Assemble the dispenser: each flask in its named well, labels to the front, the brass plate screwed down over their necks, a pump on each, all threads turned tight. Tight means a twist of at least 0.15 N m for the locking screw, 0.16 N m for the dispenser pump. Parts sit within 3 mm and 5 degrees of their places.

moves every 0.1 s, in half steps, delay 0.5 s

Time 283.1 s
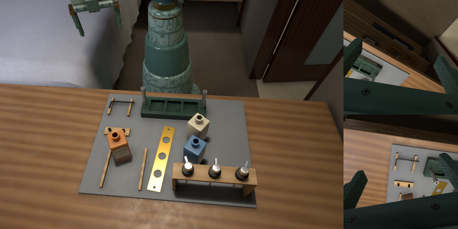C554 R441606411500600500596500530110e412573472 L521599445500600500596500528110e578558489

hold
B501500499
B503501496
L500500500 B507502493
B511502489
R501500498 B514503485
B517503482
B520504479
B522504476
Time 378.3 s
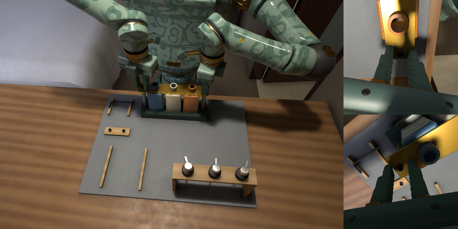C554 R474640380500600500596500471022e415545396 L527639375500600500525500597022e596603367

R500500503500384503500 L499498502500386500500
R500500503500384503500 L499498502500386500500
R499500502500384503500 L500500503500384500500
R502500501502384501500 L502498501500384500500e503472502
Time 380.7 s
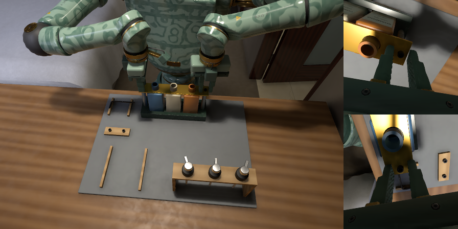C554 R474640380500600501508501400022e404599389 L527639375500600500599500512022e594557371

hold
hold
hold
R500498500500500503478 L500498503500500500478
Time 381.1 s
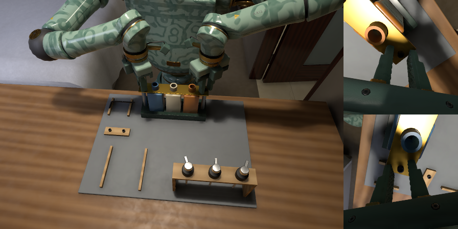C554 R474640380500600500545500411022e405604390 L527639375500600500587500549022e592554372

hold
R502498501500500500500 L500498500
hold
R500498503500508500500 L500498500500508500500
R500498503500544500500e496490499 L500498500500544500500
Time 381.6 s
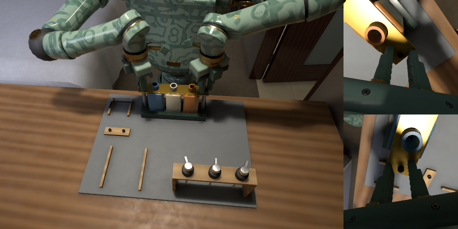C554 R473640380500600500546500411022e405604390 L527639375500600500587500549022e592554372

R500498503498584499500 L500498500500584500500
R502498501498604499500 L500498500500604500500
R500498500498608499500 L500498500500608500500
R500498500498608499500 L500498500499608502500
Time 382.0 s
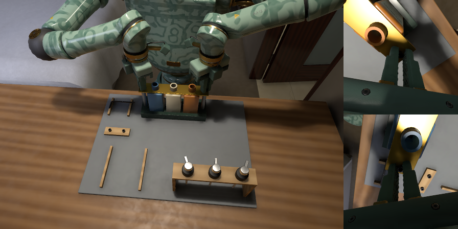C554 R473640380500600500545500411009e405603389 L527639375500600500588500548009e592554372

R500498500498608499500e493464500 L500500500499608502500
R500498500498608499500 L500500500500608500500
R500498500498608499500 L500500500500608500500
R498498499498608499500 L500500500500608500500
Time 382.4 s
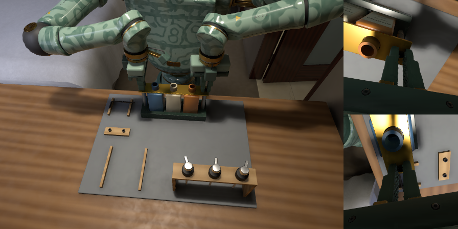C554 R473640380500600500487500401009e404598389 L527639375500600500600500491009e594558370

R498498499498608499500 L502500501500608500500
R498498499498608499500 L502500501500608500500
R498498499498608499500e500466503 L500500500498610499500
R497498498498610499500 L499500502498610499500
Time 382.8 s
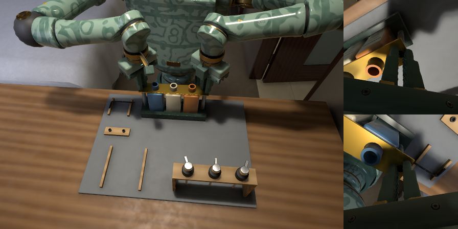C554 R474640380500600501420500439009e403590389 L527639375500600500564500423008e597565369

R497498498498610499500 L499500502500608500500
R497498498497608500500 L500500503500608500500
R497498498497608500500 L500500503500608500500
R497498498497608500500 L500500503500608500500e501538498
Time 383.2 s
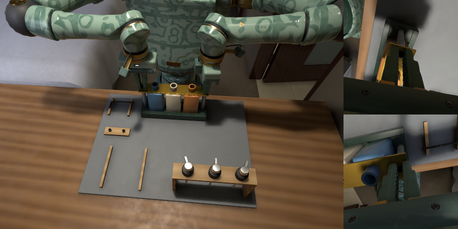C554 R474640380501600501401501514009e402581389 L527639375500600500490500401008e598572368

R497498498498608499500 L500500503500608500500
R497498498498608499500 L500500503500608500500
R497498498498608499500 L500500503501608498500
R497498498497608500500 L500500503501608498500
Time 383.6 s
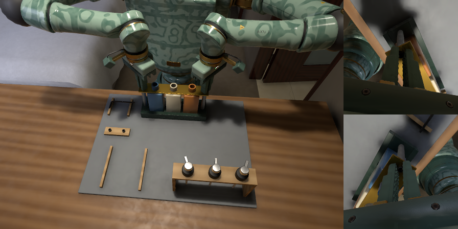C554 R474640380501600500440500580009e403574390 L527639375500600500422500438008e599578367

R497498498497608500500 L500500503500608500500
R497498498498610499500 L500500503500608500500
R497498498498610499500 L502500501500610500500e496540502
R497498498498608499500 L502500501500610500500
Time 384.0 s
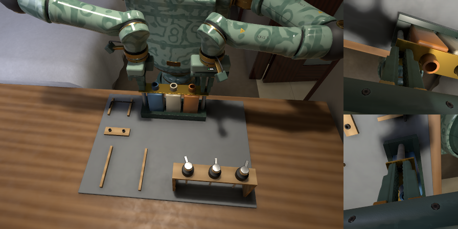C554 R474640380501600500515500599009e405565391 L527639375500600500401500512008e599585367

R497498498498608499500 L503500502500608500500
R497498498497608500500 L503500502498608499500
R497498498497608500500 L502500501500608497500
R497498498498608499500 L502500501501608498500e489540504
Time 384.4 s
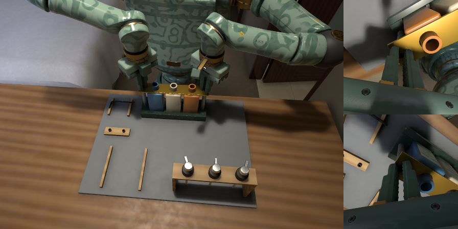C554 R474640380501600500581499558009e408557392 L527639375500600500438500579008e598592367

R497498498498602499500 L502500501501602498500
R497498498497564500500 L502500501500564500500
R497498498499524502500 L502500501500524500500
R497498498499504502500
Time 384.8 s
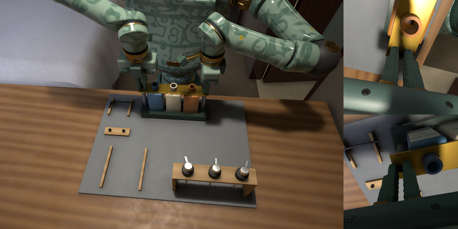C554 R474640380500600500599500484009e413548395 L527639375499600499513501599008e597600367

hold
R500500500500500500500
hold
hold
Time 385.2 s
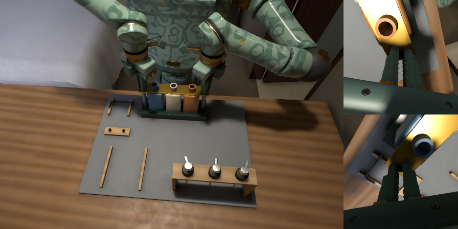C554 R474640381500600501574500432009e418541397 L527639375499600500565500576008e595606368

hold
R500500500500500500500
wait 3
R500500500500500500513 L502500501500498500514
hold
hold
R499486502499496502500 L499488502
R497466500498494503500 L500472500500498500500
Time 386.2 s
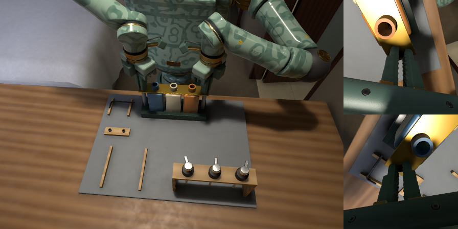C554 R474640381501600501573500431009e419541397 L527639375500600500566500575008e595607368

R490460503499470502500 L490460490505480509500
R480470507500436500500 L475458473513452523500
R470486510502410501500 L462464458520430533500
R467494510500398503503 L457472451528418536500
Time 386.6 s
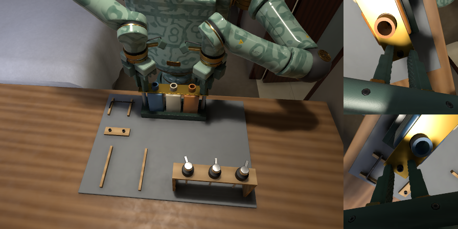C554 R474640380501600501573500431022e418541397 L527639375500600500565500576022e596607368

R469504511500394503500 L457476451536416535500
R469514511500394503500 L457476451542418535500
R466530512502394504500 L455474450548420532500
R466546512502394504500 L456474449555424530500e495532509
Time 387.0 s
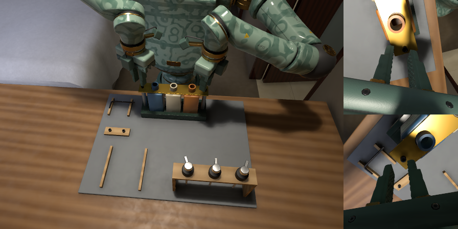C554 R472634381500600500587500450022e413540400 L524632372492600504552501585022e597603368

R467560510500394503500 L458474450561428529500
R467568510500394503500 L457474451568432527500
R467574510500400503500 L458474453570440524500
R470580510500410503500 L461474455570448521500
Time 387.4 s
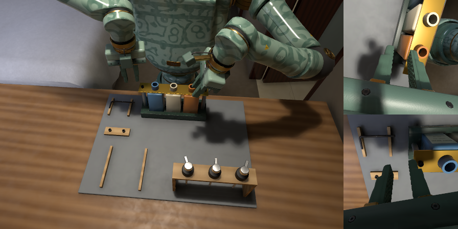C554 R465634383500600499597500524025e401550401 L515626362462591514497483599022e599608370

R480574507500436503500 L470478464558460517500
R492558504500470500500 L478484476541472512500
R499534502500492500500 L490490487522484507500
hold
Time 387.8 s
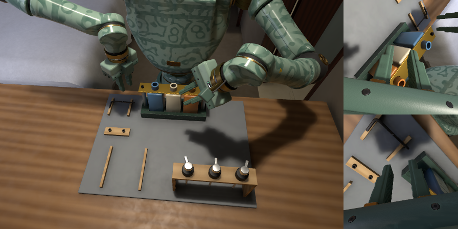C554 R458646385500600500552500585025e392566401 L506620351435572524458439567022e597613371

L500498500502500501500
hold
hold
R500502503
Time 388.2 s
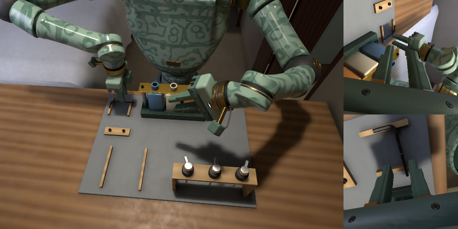C554 R454661386500600500508500600025e388580401 L499616343420552529452415522022e594616371

R504514505
R505528506500498500500
R504530505
R500526503
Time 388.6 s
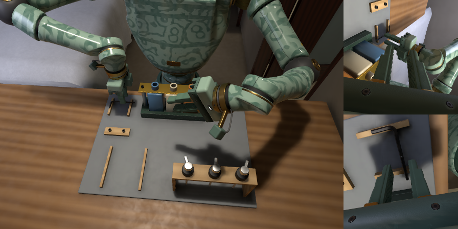C554 R454663386500600500508500600025e388581401 L499615343418550529453413516022e594616371

R500516500
R502508501
R500502500
R500500500
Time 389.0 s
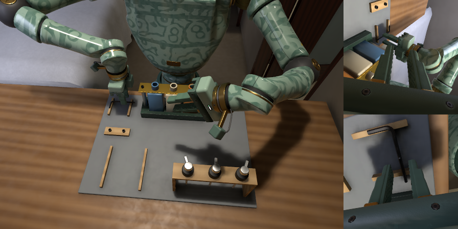C554 R454666387500600500507500600025e388583400 L499615343418550529453413517022e594616371

hold
R500500500500500500475
hold
hold
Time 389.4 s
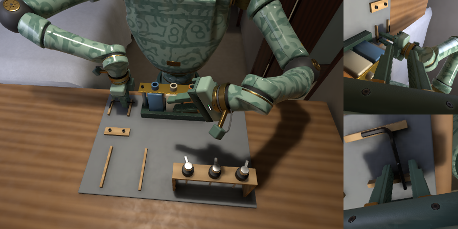C554 R454670387500600500507500600025e389586399 L499615343418550529453413517022e594616371

hold
hold
hold
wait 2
R502478501500498500500
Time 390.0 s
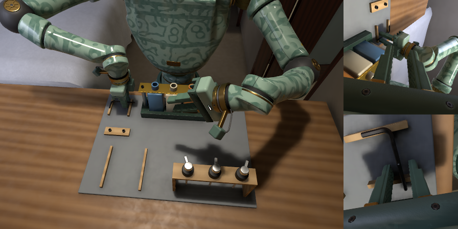C554 R454670387500600500507500600016e389586399 L499615343418550529453413517022e594616371

R504454498498492499500
R513424487496466495500
R521402476496438492500
R528388464493418490500
R532384459489406489500
R533382457484402488500
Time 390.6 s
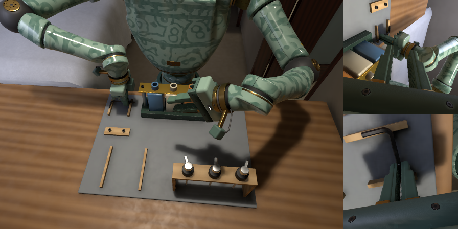C554 R454669387500600500506500600005e389585400 L499615343418550529453413517022e594616371

R533382457481402488500
R533388457477400490500
R534402456475400490500
R533432454470400492500
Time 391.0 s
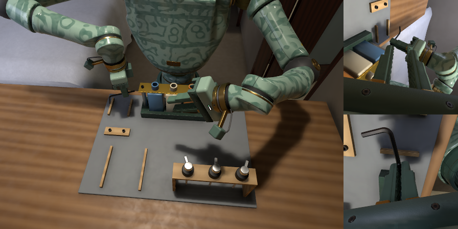C554 R458650382507600497468505595005e387575402 L499615343418550529453413517022e594616371

R534462453468400493500
R534490453464402495500
R534506453461404495500
R533512454457404497500
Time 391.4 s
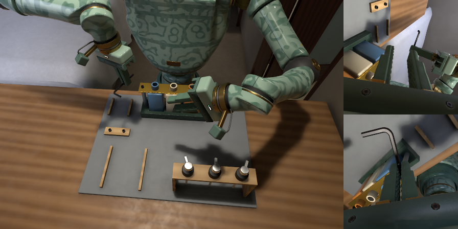C554 R464626373519598492415520549005e387570404 L499615343418550529453413517022e594616371

R533516454454406497500
R535524454454412497500e523568483
R537532458458424498500
R533536470473452499500
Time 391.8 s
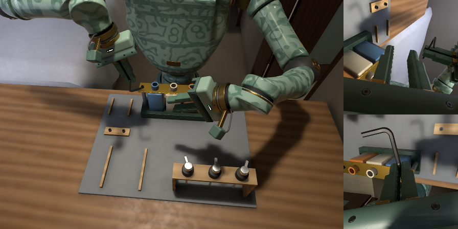C554 R471616362532594489407528475005e390576399 L499615343418550529453413517022e594616371

R525536484486480499500
R514522495
hold
hold
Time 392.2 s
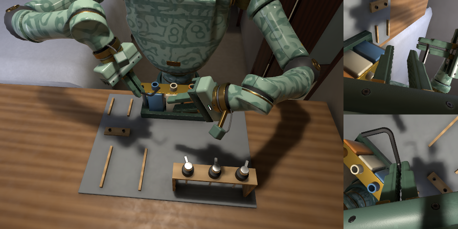C554 R478619352543589485447512416005e395591395 L499615343418550529453413517022e594616371

L485500503497502500500
L470502507496504502500
L459508511
L457516513497502500500
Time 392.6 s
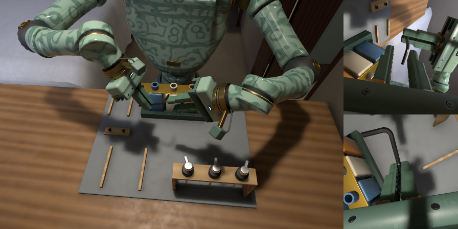C554 R484626348548586483467500406005e399599393 L499615343418550529453413517022e594616371

L466516512
L478512509
L488506506
L494502505
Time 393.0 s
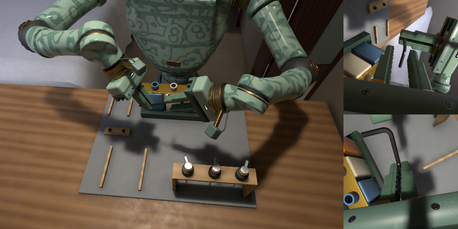C554 R484626348548586483466500406005e399599393 L497615343419550529453413518022e592616370

hold
L499500502
L500500500500500500478
hold
